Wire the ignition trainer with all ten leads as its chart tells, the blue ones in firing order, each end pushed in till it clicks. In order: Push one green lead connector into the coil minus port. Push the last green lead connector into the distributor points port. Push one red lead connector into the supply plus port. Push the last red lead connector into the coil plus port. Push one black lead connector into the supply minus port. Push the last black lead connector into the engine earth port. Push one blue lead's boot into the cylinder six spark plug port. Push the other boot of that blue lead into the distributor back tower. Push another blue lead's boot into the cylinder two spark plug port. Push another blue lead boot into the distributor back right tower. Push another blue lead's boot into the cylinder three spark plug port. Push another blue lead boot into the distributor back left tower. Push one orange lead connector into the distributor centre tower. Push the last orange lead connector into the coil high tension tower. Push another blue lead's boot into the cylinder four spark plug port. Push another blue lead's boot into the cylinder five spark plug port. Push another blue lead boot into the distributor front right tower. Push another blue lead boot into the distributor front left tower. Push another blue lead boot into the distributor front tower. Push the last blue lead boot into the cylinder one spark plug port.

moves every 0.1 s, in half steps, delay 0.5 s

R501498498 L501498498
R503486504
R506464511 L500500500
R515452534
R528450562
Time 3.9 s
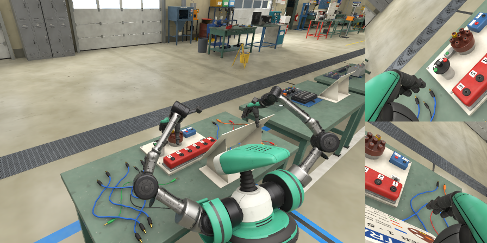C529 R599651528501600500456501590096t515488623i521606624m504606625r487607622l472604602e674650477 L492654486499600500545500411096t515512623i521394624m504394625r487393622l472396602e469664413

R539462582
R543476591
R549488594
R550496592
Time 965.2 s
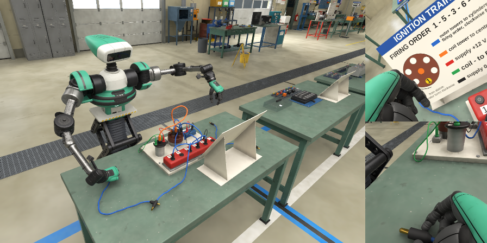C529 R402729496462577551579499561006t519532623i516563623m507543571r490540563l479539557e352656505 L558654592500600500426500568016t515475624i515432625m507456574r490459566l479461560e498627678

Rt497502499i499501500
Rt497508498i500497499m500500498r500500498l500500499
Rt498514496i501491497m500500497r500500497l500500497
Rt498515496i501489497m500500497
Rm500500497r500500497
Rm500500497r500500497l501501498
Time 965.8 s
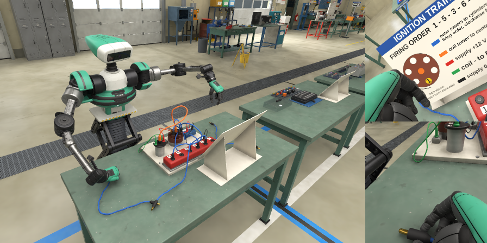C529 R403729496462577551579498561006t518531624i516560625m506543574r490540566l479539559e352656505 L558654592500600500426500568016t515475624i515432625m507456574r490459566l479461560e498627678

Rm500500497l501501498
Rm500500497r500500497l501501498
Rm500500497l500500498
R488514503m500500497r500501497l500500498
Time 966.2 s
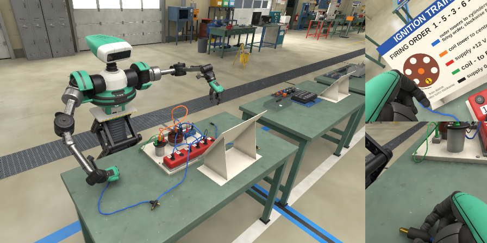C529 R402729496462577551579498561002t519534624i516560624m507543571r490540563l479539557e352656505 L558654592500600500426500568016t515475624i515432625m507456574r490459566l479461560e498627678

R488508503
R490502502m500501497l500501498
R493498501
R495498502t500511496r499501499
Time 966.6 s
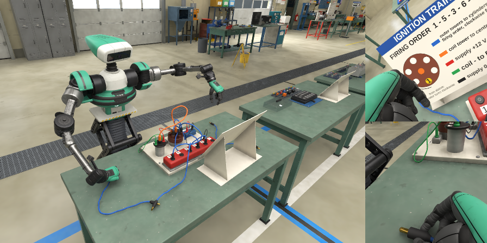C529 R402729496462577551579498561002t519535624i516560624m507543567r490540559l479540554e352656505 L558654592500600500426500568016t515475624i515432625m507456574r490459566l479461560e498627678

Rt501509497i502490497m500501499l500501499
R500498500t500504499i501495499r500501499
Rt500503499i501496499r500502499
Rt500503499m500500501r500501500l500499501
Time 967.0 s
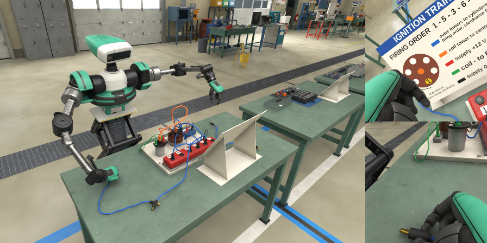C529 R401729496461576551579500562002t517536624i515561625m507544564r490541557l479541552e350655505 L558654591500600500426500568016t515475624i515432625m507456574r490459566l479461560e498627678

Rt500505499i500494498
Rt501510497i501490497m500499502r500500501
Rt501516495i502485495
Rt502516495m499500500
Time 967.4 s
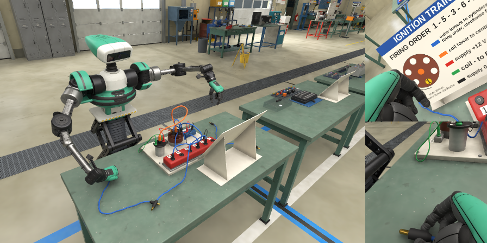C529 R401728496460577551579500562004t517535624i516562625m507545563r490542556l478542551e350655505 L558654592500600500426500568016t515475624i515432625m507456574r490459566l479461560e498627678

Ri503485495m500501499r500500499l501501499
hold
hold
Ri502484494m500500499r500501499
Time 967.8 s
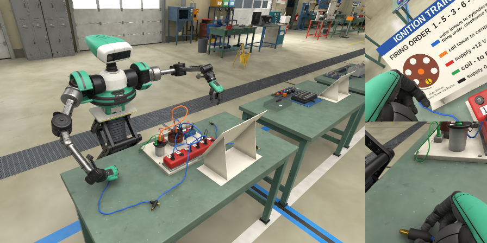C529 R401728496460577551579500562003t517535624i516561625m507544564r490543557l478541552e350655505 L558654592500600500426500568016t515475624i515432625m507456574r490459566l479461560e498627678

hold
hold
R503488499
R506476501
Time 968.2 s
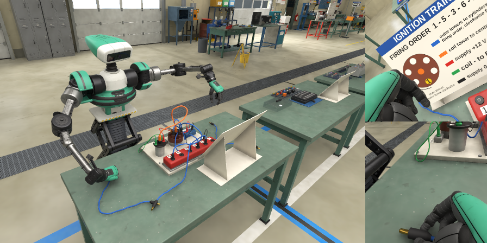C529 R401728496460577551579500562002t517536624i517561625m507545563r490543556l478542551e350655505 L558654592500600500426500568016t515475624i515432625m507456574r490459566l479461560e498627678

R508468502
R508466502
R513460500
R518452500
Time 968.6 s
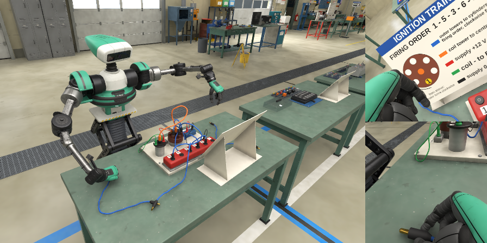C529 R401728496460577551579500562002t517536624i516561625m507545563r490543556l479542551e349655505 L558654592500600500426500568016t515475624i515432625m507456574r490459566l479461560e498627678

R522448501e503476493
R525444503e503474493
R540432504496498494500e506470492
R558420508491494487500
